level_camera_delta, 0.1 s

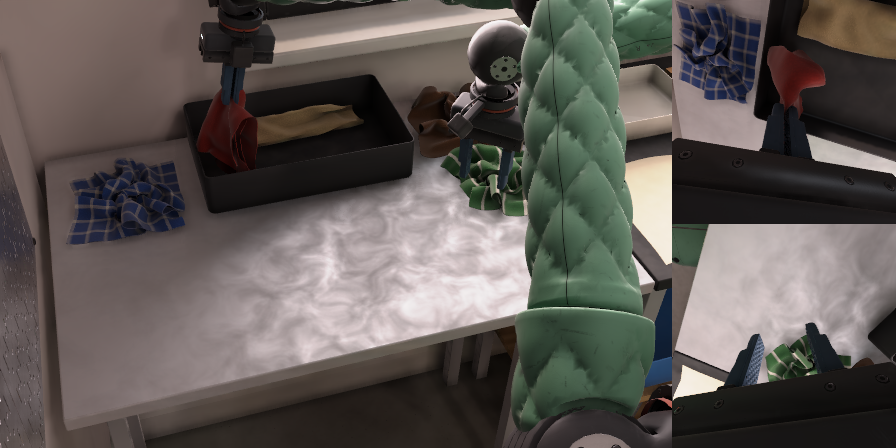R 225 799 1031, 1 100 0, -88 0 47, 50. L -174 763 1194, -19 98 -5, 94 19 29, 4. Camera 943, 0 66 75, 100 0 0

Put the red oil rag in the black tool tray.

R500500500 L500506500496500513498
